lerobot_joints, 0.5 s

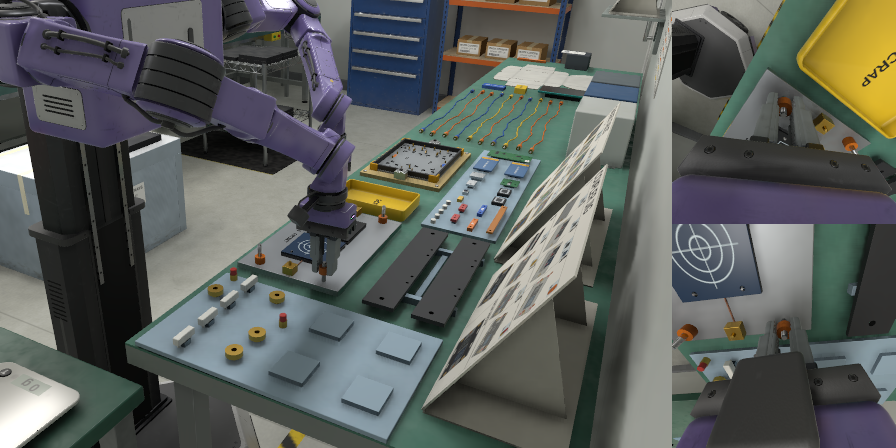R joints 90 6 60 89 -70 -71 8, 428 33 47, 0 0 -100, 100 8 0, 18. L joints 119 92 22 135 -100 -76 8, 290 323 44, 0 0 -100, 90 43 0, 18. Torso joints 820. Base. Camera 846 -834 597, -38 82 -44, 90 44 4
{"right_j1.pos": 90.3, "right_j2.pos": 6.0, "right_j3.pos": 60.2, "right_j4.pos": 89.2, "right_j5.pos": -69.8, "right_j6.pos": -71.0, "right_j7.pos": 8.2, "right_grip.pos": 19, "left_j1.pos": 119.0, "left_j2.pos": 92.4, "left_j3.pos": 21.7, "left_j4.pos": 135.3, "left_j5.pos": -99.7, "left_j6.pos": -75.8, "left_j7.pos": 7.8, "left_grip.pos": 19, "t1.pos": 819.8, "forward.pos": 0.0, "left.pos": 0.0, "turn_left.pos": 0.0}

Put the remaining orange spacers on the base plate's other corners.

{"right_j1.pos": 90.6, "right_j2.pos": 6.2, "right_j3.pos": 60.5, "right_j4.pos": 89.4, "right_j5.pos": -69.6, "right_j6.pos": -71.2, "right_j7.pos": 5.9, "right_grip.pos": 10, "left_j1.pos": 119.1, "left_j2.pos": 92.4, "left_j3.pos": 21.8, "left_j4.pos": 135.4, "left_j5.pos": -99.7, "left_j6.pos": -76.1, "left_j7.pos": 5.9, "left_grip.pos": 11, "t1.pos": 820.1, "forward.pos": -0.1, "left.pos": 0.0, "turn_left.pos": 0.0}
